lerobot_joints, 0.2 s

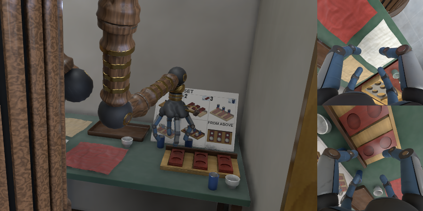R joints -43 18 54 94 -15 -104 -132, 628 -235 99, 0 0 -100, -49 87 0, 104, tips 0 -61 179, 62 0 178, -1 62 178, -62 0 179. L joints -73 42 110 129 -40 -107 -46, 449 301 199, 0 -1 -100, -98 -18 0, 79, tips 0 50 179, 49 0 179, 0 -49 179, -49 0 179. Torso joints 559. Base. Camera -587 -576 617, 91 31 -28, 34 -94 6
{"right_j1.pos": -43.3, "right_j2.pos": 18.3, "right_j3.pos": 53.7, "right_j4.pos": 93.8, "right_j5.pos": -15.3, "right_j6.pos": -104.0, "right_j7.pos": -132.1, "right_grip.pos": 53, "right_thumb_x.pos": 0.0, "right_thumb_y.pos": -61.5, "right_thumb_z.pos": 178.6, "right_index_x.pos": 61.9, "right_index_y.pos": -0.4, "right_index_z.pos": 178.4, "right_middle_x.pos": -0.6, "right_middle_y.pos": 61.8, "right_middle_z.pos": 178.2, "right_ring_x.pos": -61.7, "right_ring_y.pos": 0.1, "right_ring_z.pos": 178.6, "left_j1.pos": -72.9, "left_j2.pos": 41.5, "left_j3.pos": 110.0, "left_j4.pos": 128.7, "left_j5.pos": -40.1, "left_j6.pos": -107.1, "left_j7.pos": -46.4, "left_grip.pos": 40, "left_thumb_x.pos": 0.0, "left_thumb_y.pos": 49.6, "left_thumb_z.pos": 179.2, "left_index_x.pos": 49.0, "left_index_y.pos": 0.0, "left_index_z.pos": 178.7, "left_middle_x.pos": 0.0, "left_middle_y.pos": -49.0, "left_middle_z.pos": 178.7, "left_ring_x.pos": -49.1, "left_ring_y.pos": 0.0, "left_ring_z.pos": 178.7, "t1.pos": 559.4, "forward.pos": 0.0, "left.pos": 0.0, "turn_left.pos": 0.0}

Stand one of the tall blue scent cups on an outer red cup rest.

{"right_j1.pos": -43.7, "right_j2.pos": 20.3, "right_j3.pos": 54.2, "right_j4.pos": 92.5, "right_j5.pos": -17.1, "right_j6.pos": -103.8, "right_j7.pos": -124.8, "right_grip.pos": 53, "right_thumb_x.pos": 0.0, "right_thumb_y.pos": -62.0, "right_thumb_z.pos": 178.6, "right_index_x.pos": 61.8, "right_index_y.pos": -0.4, "right_index_z.pos": 178.3, "right_middle_x.pos": -0.6, "right_middle_y.pos": 61.2, "right_middle_z.pos": 178.1, "right_ring_x.pos": -62.4, "right_ring_y.pos": 0.6, "right_ring_z.pos": 178.6, "left_j1.pos": -72.9, "left_j2.pos": 41.5, "left_j3.pos": 110.0, "left_j4.pos": 128.7, "left_j5.pos": -40.1, "left_j6.pos": -107.1, "left_j7.pos": -46.4, "left_grip.pos": 41, "left_thumb_x.pos": 0.0, "left_thumb_y.pos": 49.6, "left_thumb_z.pos": 179.3, "left_index_x.pos": 49.4, "left_index_y.pos": 0.0, "left_index_z.pos": 178.8, "left_middle_x.pos": 0.0, "left_middle_y.pos": -49.4, "left_middle_z.pos": 178.8, "left_ring_x.pos": -49.4, "left_ring_y.pos": 0.0, "left_ring_z.pos": 178.7, "t1.pos": 559.3, "forward.pos": 0.0, "left.pos": 0.0, "turn_left.pos": 0.0}
